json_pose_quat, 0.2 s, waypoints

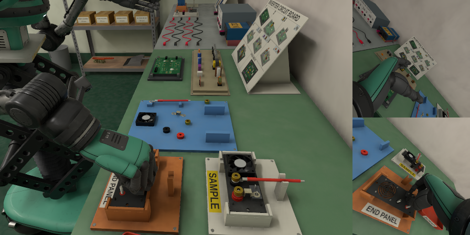R 308 -613 48, 6 -3 -100, 95 -32 6, 3, tips 14 35 123, 15 62 125, 7 45 63, -11 43 56, -22 41 51. L 446 12 268, 41 -89 -21, -89 -45 13, 96, tips 15 12 123, 21 -106 124, 4 -106 125, -13 -107 122, -28 -104 102. Camera 300 -926 399, 21 80 -56, 96 -27 -3
{"right": {"position": [0.308, -0.613, 0.048], "rotation": [0.028, 0.812, 0.583, 0.016], "gripper": 0.003, "thumb": [0.014, 0.035, 0.123], "index": [0.015, 0.062, 0.125], "middle": [0.007, 0.045, 0.063], "ring": [-0.011, 0.043, 0.056], "little": [-0.022, 0.041, 0.051]}, "left": {"position": [0.446, 0.012, 0.268], "rotation": [0.373, 0.684, -0.372, 0.505], "gripper": 0.096, "thumb": [0.015, 0.012, 0.123], "index": [0.021, -0.106, 0.124], "middle": [0.004, -0.106, 0.125], "ring": [-0.013, -0.107, 0.122], "little": [-0.028, -0.104, 0.102]}}

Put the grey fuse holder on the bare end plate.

{"right": {"position": [0.307, -0.614, 0.038], "rotation": [0.004, 0.813, 0.583, 0.004], "gripper": 0.000, "thumb": [0.017, 0.054, 0.117], "index": [0.019, 0.041, 0.117], "ring": [-0.010, 0.043, 0.056]}, "left": {"position": [0.448, 0.010, 0.268], "rotation": [0.372, 0.684, -0.372, 0.505]}}
